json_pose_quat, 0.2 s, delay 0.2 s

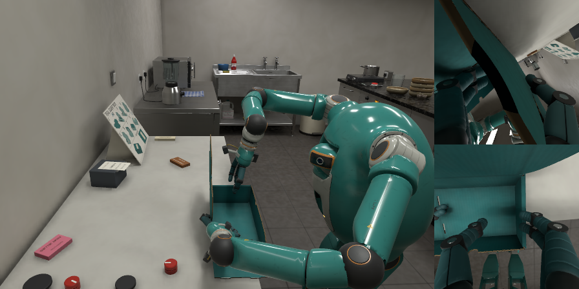R 438 2 108, 27 -3 -96, 8 -100 5, 54, tips 0 -43 147, 12 29 147, -12 29 147. L 488 173 45, 8 -93 -35, 83 -13 54, 65, tips 0 42 145, 12 -41 147, -12 -41 146. Base. Camera 469 1003 636, 3 -93 -36, -100 -4 2
{"right": {"position": [0.438, 0.002, 0.108], "rotation": [0.021, 0.990, 0.041, 0.136], "gripper": 0.054, "thumb": [0.000, -0.043, 0.147], "index": [0.012, 0.029, 0.147], "middle": [-0.012, 0.029, 0.147]}, "left": {"position": [0.488, 0.173, 0.045], "rotation": [0.516, 0.712, 0.411, -0.240], "gripper": 0.065, "thumb": [0.000, 0.042, 0.145], "index": [0.012, -0.041, 0.147], "middle": [-0.012, -0.041, 0.146]}, "base": [0.000, 0.000, 0.000]}

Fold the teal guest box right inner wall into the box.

{"right": {"position": [0.448, 0.039, 0.049], "rotation": [0.036, 0.985, 0.042, 0.163], "gripper": 0.045, "thumb": [0.000, -0.032, 0.146], "index": [0.012, 0.030, 0.147], "middle": [-0.012, 0.030, 0.147]}, "left": {"position": [0.485, 0.173, 0.027], "rotation": [0.516, 0.714, 0.411, -0.235], "gripper": 0.077, "thumb": [0.000, 0.040, 0.145], "index": [0.012, -0.067, 0.144]}}
